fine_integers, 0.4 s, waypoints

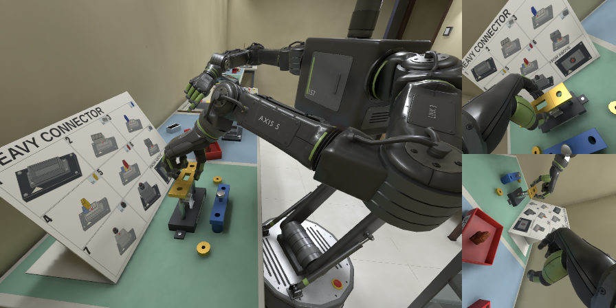R 472 -255 175, 58 -5 -81, 32 93 17, 33, tips 15 13 124, 15 80 126, 6 43 74, -10 40 66, -22 39 60. L 535 100 121, 4 1 -100, -92 40 -3, 34, tips 15 -22 124, 23 -71 125, 8 -71 125, -10 -43 56, -22 -42 51. Base. Camera 552 530 427, -26 -82 -51, -96 28 2
47155,-25536,17459,4821,24712,826,3313,1470,1348,12437,1489,8008,12559,650,4314,7400,-999,4040,6578,-2153,3935,5964,53456,9988,12062,-17011,25967,-267,3376,1512,-2192,12415,2337,-7066,12533,751,-7069,12494,-999,-4319,5577,-2172,-4183,5090,0,0,0

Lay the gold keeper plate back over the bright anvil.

47123,-25548,17462,4824,24713,830,3338,1479,1327,12437,1491,8028,12560,570,4312,7366,-1001,4041,6579,-2165,3950,5914,53433,10144,9006,-17010,25972,-281,1881,1971,-5909,11005,2080,-5257,12019,606,-5224,11719,-1032,-4263,5577,-2118,-4136,5130,2,4,4
